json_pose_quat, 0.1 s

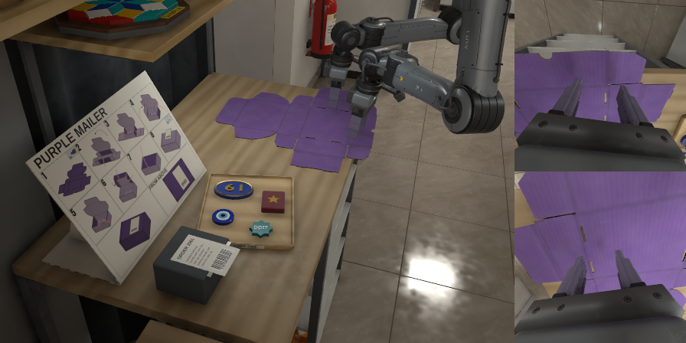R 368 -4 51, 6 0 -100, -18 98 -1, 50. L 258 136 45, 10 7 -99, 5 100 8, 60. Base. Camera 16 1374 771, 33 -74 -58, -91 -41 1
{"right": {"position": [0.368, -0.004, 0.051], "rotation": [0.032, -0.091, 0.995, -0.003], "gripper": 0.050}, "left": {"position": [0.258, 0.136, 0.045], "rotation": [0.050, 0.027, 0.998, 0.039], "gripper": 0.060}, "base": [0.000, 0.000, 0.000]}

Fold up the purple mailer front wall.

{"right": {"position": [0.370, 0.016, 0.026], "rotation": [0.025, -0.078, 0.997, 0.003]}, "left": {"position": [0.253, 0.133, 0.047], "rotation": [0.050, 0.127, 0.990, 0.041]}}
